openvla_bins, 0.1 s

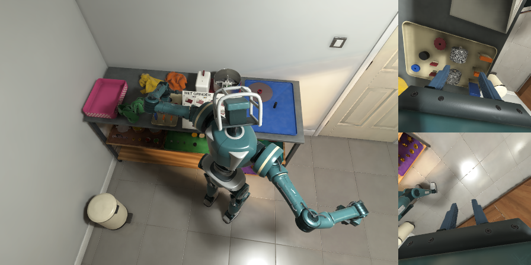R 775 481 1346, 4 52 85, 80 49 -34, 33. L -235 -207 1838, 3 53 85, -10 85 -52, 67. Base. Camera 1578, -4 -52 -85

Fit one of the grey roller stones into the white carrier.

128 128 128 128 128 128 77 131 130 137 128 129 130 155 128 128 128
